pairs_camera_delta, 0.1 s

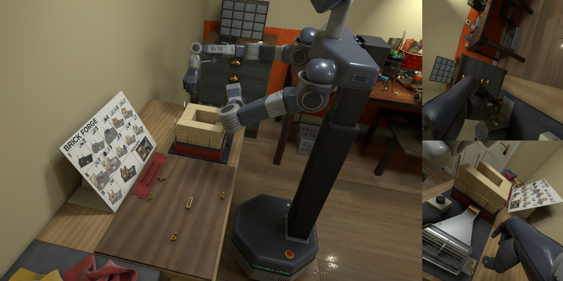R -91 -247 1505, -2 81 58, -20 57 -80, 29, tips 15 17 124, 15 77 126, 6 44 74, -10 41 66, -21 39 60. L 127 -167 1555, -33 54 78, -68 43 -59, 0, tips 15 -40 125, 16 -54 126, 6 -44 67, -10 -42 60, -21 -41 54. Base. Camera 832, 8 -80 -59

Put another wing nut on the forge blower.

R: position x=+0 y=+0 z=+0 grip=-1 thumb thumb_x=+0 thumb_y=+1 thumb_z=+0 index index_x=+0 index_y=+0 index_z=+0 middle middle_x=+0 middle_y=+0 middle_z=+0 ring ring_x=+0 ring_y=+0 ring_z=+0 little little_x=+1 little_y=-1 little_z=-1 | L: position x=+1 y=+3 z=+0 rotation rx=+4.0 ry=-2.9 rz=+4.4 thumb thumb_x=+1 thumb_y=-6 thumb_z=-2 index index_x=+1 index_y=+6 index_z=-2 middle middle_x=+0 middle_y=+0 middle_z=+0 ring ring_x=+0 ring_y=+0 ring_z=+0 little little_x=+0 little_y=+0 little_z=+0 | base forward=+0 left=+0 turn_left=+0.0
